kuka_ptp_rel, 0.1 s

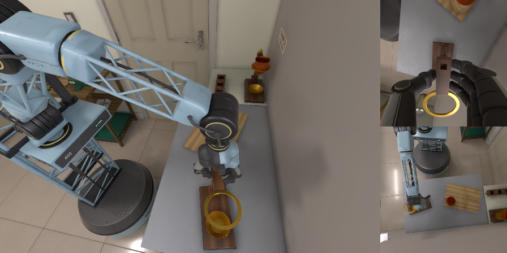R joints 4 37 13 81 -9 62 -16, 823 56 287, 1 0 -100, 90 44 1, 28, tips 0 -27 175, 30 24 177, 0 24 178, -30 24 178. Torso joints 506. Base. Camera 881 -202 846, -30 57 -76, 92 37 -9

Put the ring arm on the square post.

PTP_REL {A1 0.13, A2 -0.01, A3 0.12, A4 0.20, A5 0.00, A6 -0.27, A7 -0.36}
GRIP(13.1)
